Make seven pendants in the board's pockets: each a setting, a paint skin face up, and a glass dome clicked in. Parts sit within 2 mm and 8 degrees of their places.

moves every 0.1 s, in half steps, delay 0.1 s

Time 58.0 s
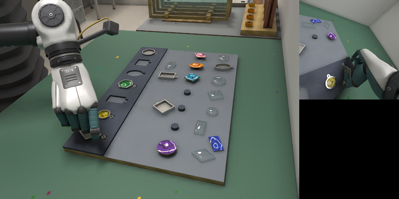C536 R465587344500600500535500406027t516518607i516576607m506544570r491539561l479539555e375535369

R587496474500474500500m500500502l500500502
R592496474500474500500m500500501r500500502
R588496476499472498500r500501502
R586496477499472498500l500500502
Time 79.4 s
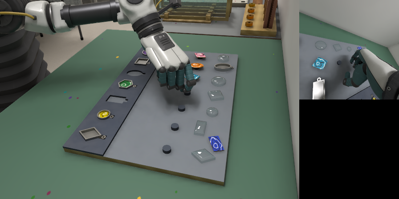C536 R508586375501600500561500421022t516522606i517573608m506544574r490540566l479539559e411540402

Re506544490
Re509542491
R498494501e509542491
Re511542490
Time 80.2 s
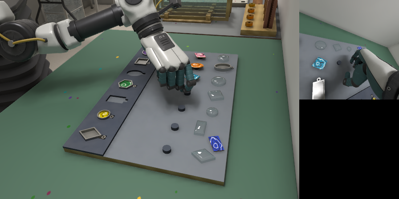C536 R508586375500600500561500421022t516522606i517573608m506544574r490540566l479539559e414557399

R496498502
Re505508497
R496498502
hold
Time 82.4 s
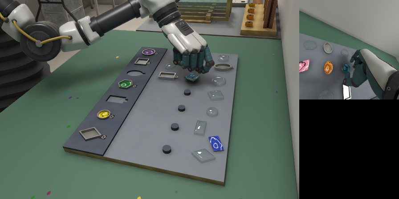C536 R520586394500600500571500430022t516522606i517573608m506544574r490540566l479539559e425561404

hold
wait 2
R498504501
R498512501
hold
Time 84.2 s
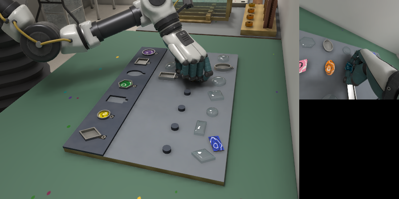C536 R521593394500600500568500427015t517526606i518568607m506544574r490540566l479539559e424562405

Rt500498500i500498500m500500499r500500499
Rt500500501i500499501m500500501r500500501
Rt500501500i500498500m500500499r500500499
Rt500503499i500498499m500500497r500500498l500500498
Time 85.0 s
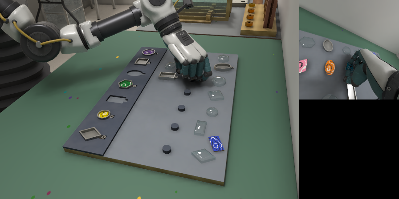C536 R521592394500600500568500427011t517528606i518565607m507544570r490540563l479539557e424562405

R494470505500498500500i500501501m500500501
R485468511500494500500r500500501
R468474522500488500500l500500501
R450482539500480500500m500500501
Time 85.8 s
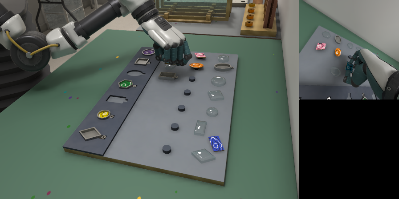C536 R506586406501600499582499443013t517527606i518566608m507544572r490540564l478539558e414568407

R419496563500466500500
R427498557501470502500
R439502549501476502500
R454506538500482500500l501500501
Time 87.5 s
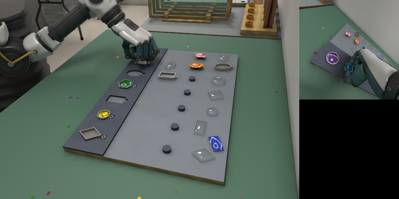C536 R486591422500600500594500467014t517527606i517567608m507543573r490540565l479539559e392576418

hold
hold
hold
hold
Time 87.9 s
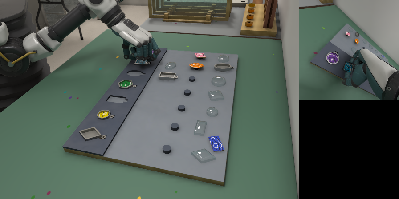C536 R486591422500600500594500467020t517522606i517571608m506543575r490540566l479539560e392576418

R498494501
R498490501
R498486501
R498488501
hold
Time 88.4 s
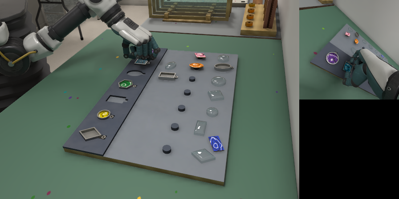C536 R486590422500600500594500467020t517522606i517571608m506543575r490540566l479539560e392576418

hold
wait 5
R512484488499496498500i500501500
R528474471499492498500
R548476448500488500500
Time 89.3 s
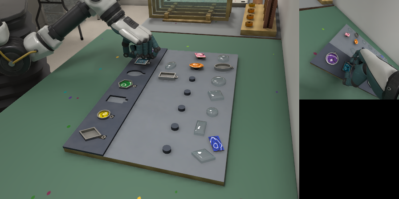C536 R487589422500600500595500468020t517522606i517572608m506543575r490540566l479539560e393576417

R563488432500484500500
R572494424500482500500
R574494423500480500500
R572496424500480500500
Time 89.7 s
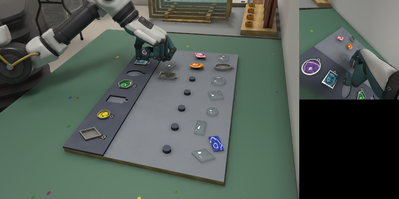C536 R500587407500600500598500479021t517522606i517572608m506543575r490540566l479539560e407570393

R572494424501480497500
R572496424501480497500
R572494424501480497500
R572496424499482498500
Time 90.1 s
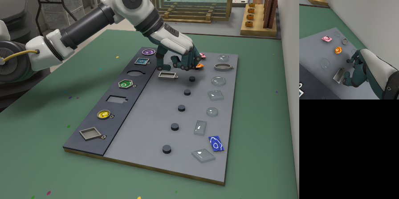C536 R513586393500600500600500491021t517522606i517572608m506543575r490540566l479539560e414562381

R570496424499482498500
R560498436499484498500
R547502449499486498500
R531506468
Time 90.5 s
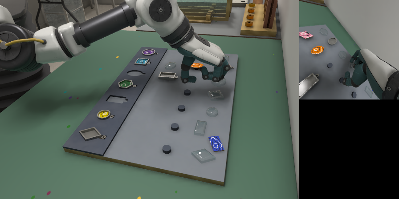C536 R528587377500600500600500505021t517522606i517572608m506543575r490540566l479539560e426551377

R517508481499494498500
R506506493
R499504498
hold
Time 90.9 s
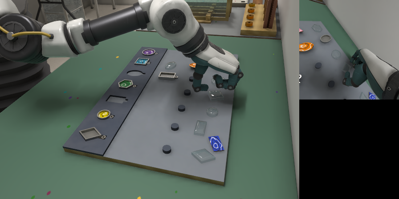C536 R532589373500600500600500509021t517522606i517572608m506543575r490540566l479539560e428549377

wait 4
R496494502
hold
R496494502
hold
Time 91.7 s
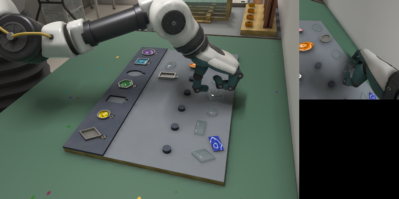C536 R532589373500600500600500509021t517522606i517572608m506543575r490540566l479539560e428549377

hold
R499508503
R499518503
R499522503
R498516501t500505500i500495500
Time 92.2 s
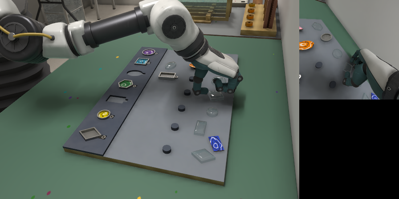C536 R532592373500600500600500509021t517522606i517572608m506543575r490540566l479539560e428550378

R498508501
R496504502i501495500
Rt500499500
Ri501498499m500500499l500500499
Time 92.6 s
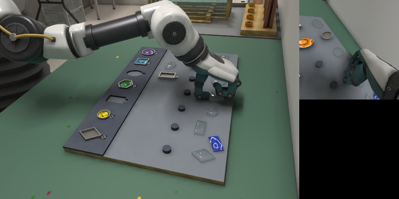C536 R532594373500600500600500509015t517526606i517568608m506543575r490540566l479539560e428550379

Rt500502499i500496498m500500497r500500497l500500497
hold
Rt500504499i500496499m500500497
Ri501496499m500500497r500500497l501501498
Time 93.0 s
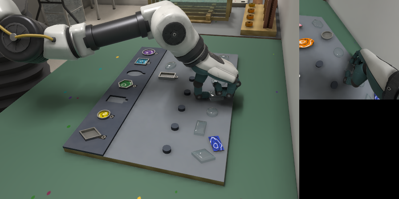C536 R532594373500600500600500509015t517526606i517567607m507544572r491540563l479539557e428550379

R498496501m500500497l501501498
R498492501m500500497r500500497l501501498
R498486501m500500497r500500497l500500498
R496476502
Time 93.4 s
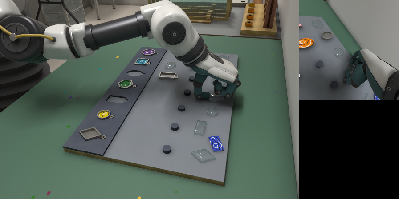C536 R532593373500600500600500509015t517526606i518568607m507544568r491540560l479540554e428550379

R494466505m500500497r499501498l500500498
R485462514500502500500
R471466527500506500500
R454476544500512500500m500501498r500501499l500501499
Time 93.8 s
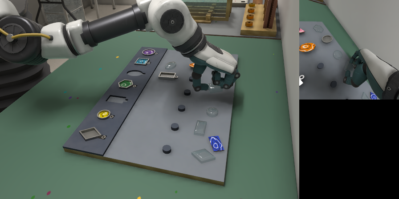C536 R530588376500600500600500507015t517526606i518568607m507544565r490541558l479540553e426551377

R439486562500516500500
R429494574501516502500
R424498578501516502500t501503499r500501499
R426496577500518500500
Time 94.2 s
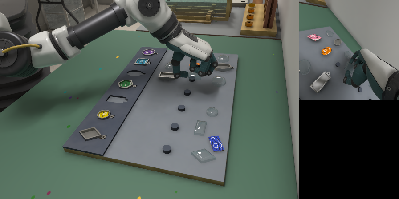C536 R519586387500600500600500497015t517526606i518568607m507545563r490541557l478541552e418557377

R424498578500518500500
R426498577501518502500
R424498578501518502500
R426496577498518501500
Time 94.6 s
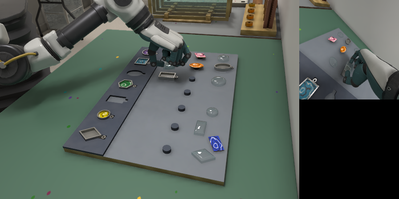C536 R503586404501600500599500483015t518526606i518567607m507545563r490542557l478541552e407569391

R426496577498518501500
R432498570501516502500
R442502561501514502500
R458504542500510500500
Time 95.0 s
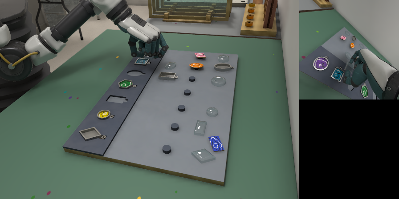C536 R491586417500600500596500473015t518526606i518567607m507545563r490542557l478541552e399575407

R474506528498506501500
R485504514
R494502507
R497500504
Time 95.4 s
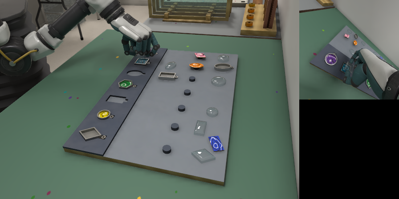C536 R486588422500600500595500469015t518526606i518567607m507545563r490542557l478541552e393576418

hold
hold
hold
R498506501500502500500
R498512501
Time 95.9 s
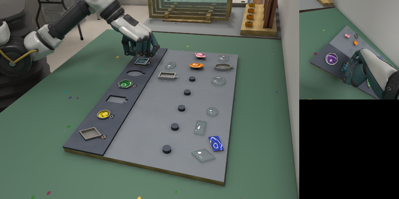C536 R486588422500600500595500469015t518526606i518567607m507545563r490542557l478541552e393576418

R498514501500502500500
R498510501
hold
R498502501i500497500
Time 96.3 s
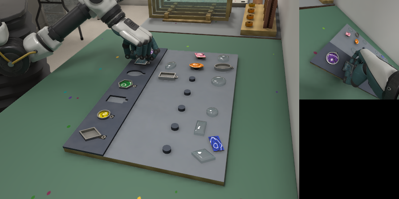C536 R486591422500600500595500468015t518526606i518567607m507545563r490542557l478541552e392576418

R498498501t500501500i500499500
Rt500499500i500501500
Rt500496501i500503500
hold
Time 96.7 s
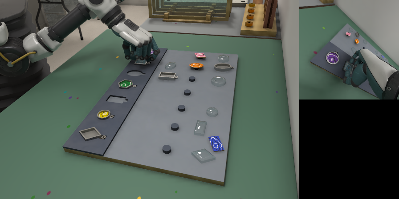C536 R486591422500600500595500468017t518525607i517568608m507545563r490542557l478541552e392576418

Rt500498500i500502500
Rm500499502r500499502l500499501
Rt499500499m500499506r500497503l500500503
Ri499501500r500499506l500499503
Rm500500506
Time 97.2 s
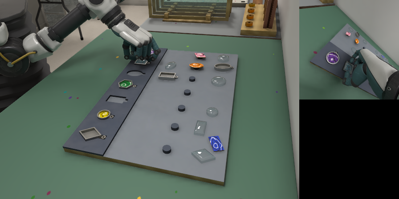C536 R486591422500600500595500468020t518522607i517571608m507544566r490541558l478541553e392576418

R498494501m500500505r500500503l501498503
R498488501m500500504r500500502l501498503
R500482500m500500503r500500502
R508480498r500500502l500500502
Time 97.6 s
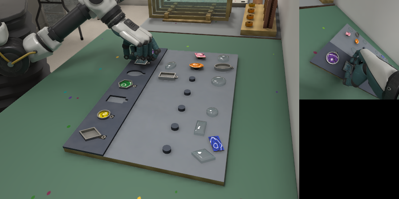C536 R486590422500600500595500468020t517522606i517571608m507543573r490540563l479538557e392576418

R518484496r500500502
R525490492
R524498491l500500501
R517502494
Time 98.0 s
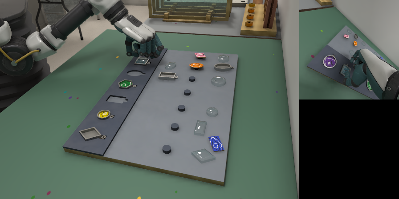C536 R490588421500600500595500468020t517522606i517571608m507543574r490540566l479539559e397575415

R506508499
R500512500
R496516502
R496522502
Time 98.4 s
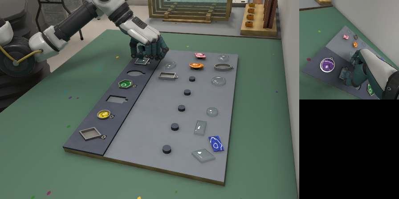C536 R492590420500600500595500468020t517523605i517571608m507543574r490540566l478539559e398575415

R498526501500500500500
R498526501
Rt501498503
R500524500
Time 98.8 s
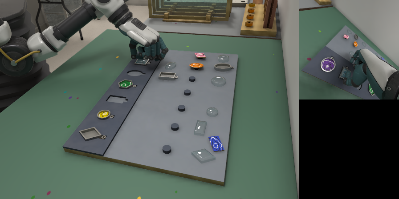C536 R492590420501600500595499468019t516524604i517571608m507543574r490540566l478539559e397575414

Rt501497504
hold
R500516500
R498500501t502497505
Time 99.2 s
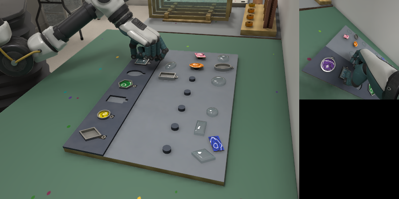C536 R492590420500600500595500468019t516523604i517571608m507543574r490540566l478539559e398575414

R499488498
R502484499t501496505
R510480493t500492503i500504500
R525478484t499495500
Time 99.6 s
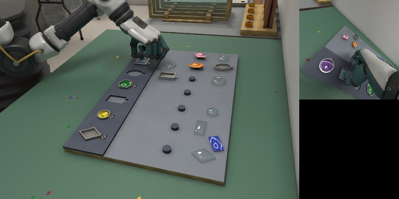C536 R493589420500600500595500468022t518520609i517572608m507543574r490540566l478539559e399575414

R546482467t499499497
R566490453
R578494445
R582496443
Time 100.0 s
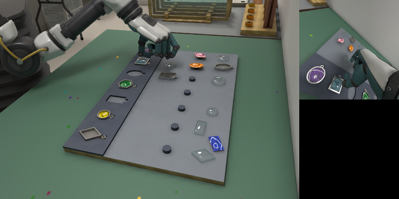C536 R501586414500600500595500468027t517518607i517575608m507543574r490540566l478539559e407572407

R581496446
R581494446499498498500
R581494446
R582496443
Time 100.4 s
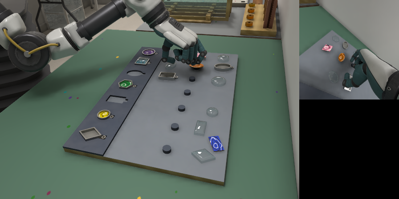C536 R518586402499600500595500468026t517518607i517575608m507543574r490540566l478539559e419564399

R573498450
R562500457
R544502470
R526506481
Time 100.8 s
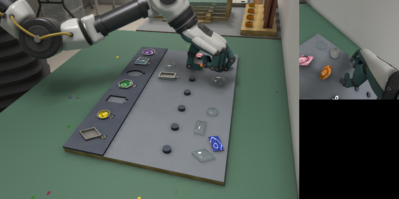C536 R533587391499600500595501469026t517518607i517575608m507543574r490540566l478539559e431555397

R512508492
R504504498
hold
hold
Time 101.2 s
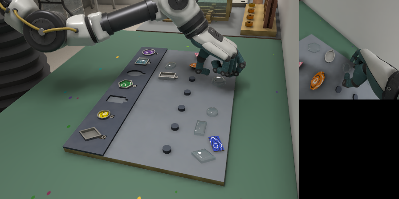C536 R537589389500600500595500469026t517518607i517575608m507543574r490540566l478539559e434552398

R502510504
R504520505
R503522505
R499514503t500505500i500495500
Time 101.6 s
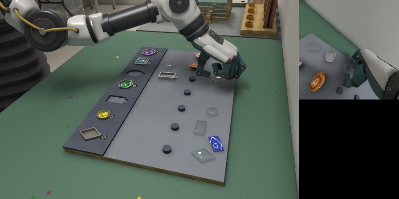C536 R538592389500600500595500469026t517518607i517575608m507543574r490540566l478539559e434552399

R498510501
Ri500495500
R498498501t500501500i501495500
R496498502t499498499i500499499
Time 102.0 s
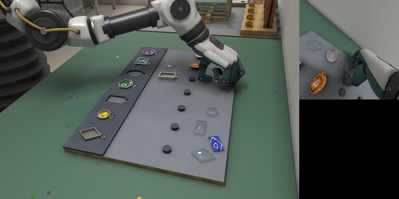C536 R538594389500600500595500469020t517522607i517571608m507543574r490540566l478539559e434552399

Rt500500499i501497499m500500498r500500499l501501499
Rt500502499i500497499m500500497r500500497l501501497
Rt501504499i501496499m500500497
Rt501504499i501495499m500500497r500500497
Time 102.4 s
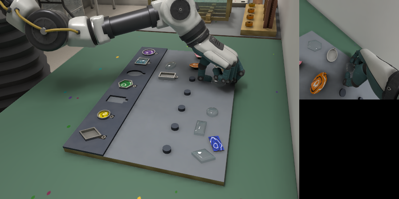C536 R538594389500600500595500469020t516521606i517570607m507544573r490540565l479539558e434552399

Rm500500497r500500497l500500498
R498494501m500500497l500500498
R498488501i500495499m500500497r500500497l500500498
R496476502m500500497r500500497l500501498
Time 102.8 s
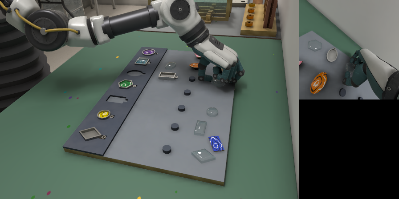C536 R538594389500600500595500469019t517523606i517570608m507544568r490540561l479540555e434552399

R494464505500498500500
R485460514500496500500t499503499m500500497r500501498l500501498
R471466527500490500500
R454476544500486500500
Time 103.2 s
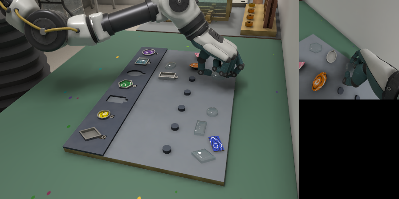C536 R537589390500600500595500470019t518523606i517570608m507544566r490540558l479541553e433553399

R439486562500480500500m500501499r499501499l500501499
R429494574500478500500
R426498577501476502500
R425498575501476502500
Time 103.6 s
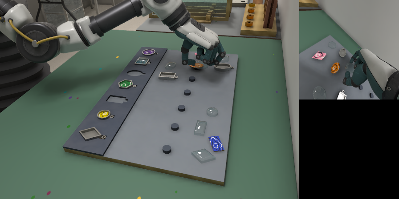C536 R526586401501600499598499482019t517523607i517570608m507544564r490541557l478542552e425560399

R425498575501476502500
R423498576500476500500
R426496577500476500500
R426496577500476500500
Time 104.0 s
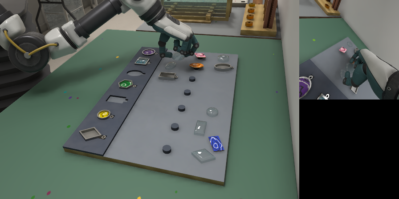C536 R512586416500600500600500498019t517523607i517570608m507545564r490542557l478542551e414568404

R424496578501476502500
R431498568501478502500
R442500559501482502500
R458502542500488500500
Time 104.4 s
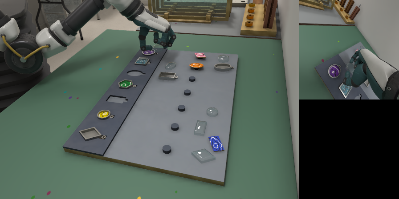C536 R498586431500600500599500514019t517523607i517570608m507545564r490542557l478542551e404573415

R473506526500492500500
R485504514
R494502505501498502500
R497500504
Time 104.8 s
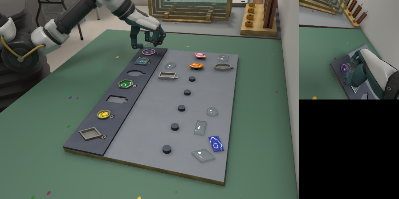C536 R492588438500600500598500520019t517523607i517570608m507545564r490542557l478542551e398574421

hold
hold
hold
R498504501
R497512499
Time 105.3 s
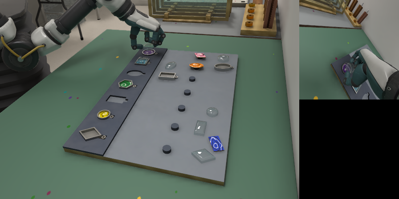C536 R492588438499600500598501521019t517523607i517570608m507545564r490542557l478542551e398574421

R497514499499500498500
R498510501
hold
R498500501t500502499i501496498r500501500
